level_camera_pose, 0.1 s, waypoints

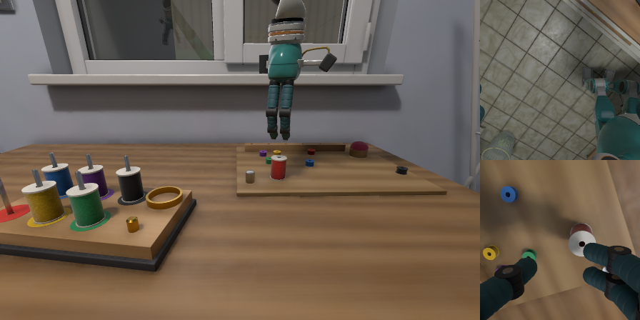R 85 83 424, 5 99 11, -33 12 -94, 39, tips 0 -28 145, 12 28 146, -12 28 147. L -467 -285 -79, 0 100 0, 83 0 56, 126, tips 0 75 145, 12 -74 147, -12 -74 147. Base. Head -34 20. Camera 195, 0 34 94, 100 0 0
R521521356505599511467512406039t500500500i500500500m500500500 L383429230500600500583500556126t500500500i500500500m500500500 B500500500 E500500

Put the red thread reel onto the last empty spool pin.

R521522353502600505463506407039t500499500m500501500 E504499
